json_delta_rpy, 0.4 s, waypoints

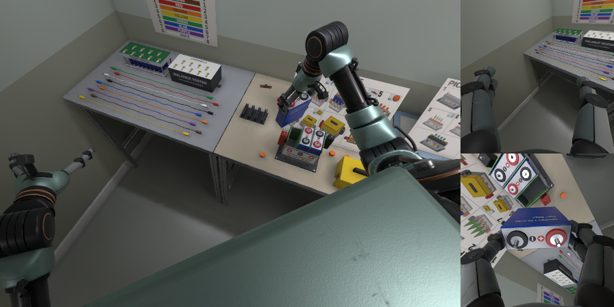R 501 -436 289, 15 -6 -99, -11 99 -8, 93, tips 0 -56 146, 12 54 146, -12 54 147. L 530 280 349, 93 4 -37, -6 -97 -25, 126, tips 0 75 145, 12 -74 147, -12 -74 147. Base. Camera 116 -29 801, 47 -20 -86, -39 -92 0

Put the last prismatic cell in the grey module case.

{"right": {"position": {"x": -22.8, "y": -34.6, "z": -31.6}, "rotation": {"roll": 2.9, "pitch": 8.0, "yaw": 32.7}, "grip": 0.63, "thumb": {"thumb_x": 0.0, "thumb_y": 39.5, "thumb_z": -4.9}, "index": {"index_x": 0.0, "index_y": -31.2, "index_z": -2.0}, "middle": {"middle_x": 0.0, "middle_y": -32.2, "middle_z": -2.2}}, "left": {"position": {"x": 0.1, "y": 0.9, "z": -0.3}}, "base": {"forward": 0.2, "left": 0.0, "turn_left": 0.0}}
